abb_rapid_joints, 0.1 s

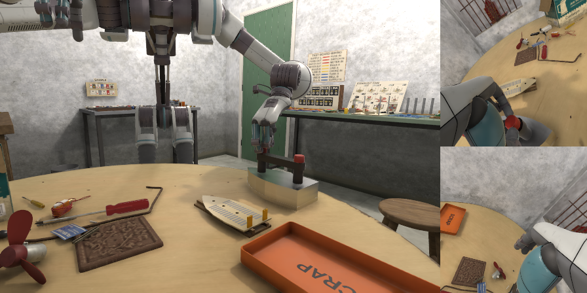R joints 81 58 -51 131 -127 93 -120, 613 -212 422, 0 0 -100, 100 0 0, 119, tips 21 -14 152, 30 130 154, 6 130 155. L joints 26 57 -26 119 57 -56 -7, 548 261 115, -1 0 -100, -72 69 1, 9, tips 23 -37 133, 26 -79 134, 9 -54 81. Torso joints 503. Base. Camera 1236 -54 291, -95 25 -21, 25 97 0
T_ROB_R: MoveAbsJ [80.7,58.1,-51.3,130.9,-126.7,92.9,-119.7], vmax, fine, tool0;
T_ROB_R: g_MoveTo 119.0;
T_ROB_R: Set_thumb [21.3,-13.6,151.9];
T_ROB_R: Set_index [30.0,129.6,153.6];
T_ROB_R: Set_middle [5.7,130.3,154.5];
T_ROB_L: MoveAbsJ [26.4,56.6,-25.6,118.9,57.5,-56.3,-7.1], vmax, fine, tool0;
T_ROB_L: g_MoveTo 9.1;
T_ROB_L: Set_thumb [23.3,-36.8,132.7];
T_ROB_L: Set_index [26.2,-78.8,134.2];
T_ROB_L: Set_middle [8.9,-53.7,81.2];
Set_torso [503.4];
Set_base [0.0,0.0,0.0];

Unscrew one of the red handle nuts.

T_ROB_R: MoveAbsJ [80.6,58.1,-51.4,130.9,-126.7,92.9,-119.8], vmax, fine, tool0;
T_ROB_L: MoveAbsJ [20.5,51.4,-20.7,124.1,36.8,-62.6,18.0], vmax, fine, tool0;
T_ROB_L: g_MoveTo 0.0;
T_ROB_L: Set_thumb [24.8,-42.4,130.8];
T_ROB_L: Set_index [26.4,-74.0,132.4];
T_ROB_L: Set_middle [8.9,-54.8,79.1];
